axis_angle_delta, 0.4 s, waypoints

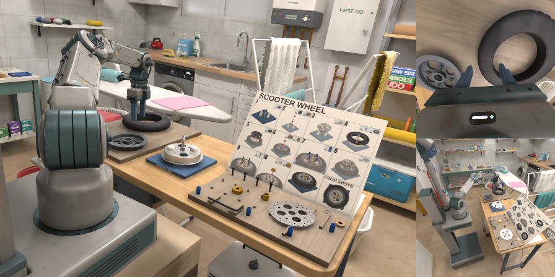R 640 364 83, 0 0 -100, 97 25 0, 60. Base. Camera -304 -491 482, 82 45 -35, 51 -85 10

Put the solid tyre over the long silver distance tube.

position: -0.2 0.0 -3.4; rotation: 0.84 0.54 0.00 0.2
base: 0.0 0.0 0.0
